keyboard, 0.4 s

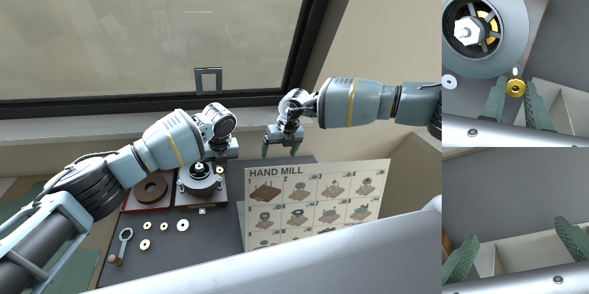R 215 473 440, 1 100 -1, 100 -1 10, 98. L -4 475 366, 1 100 0, 99 -1 16, 23. Base. Head -12 45. Camera 1436, 0 71 71, 100 0 0

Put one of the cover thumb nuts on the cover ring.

L> f9 w1 x10
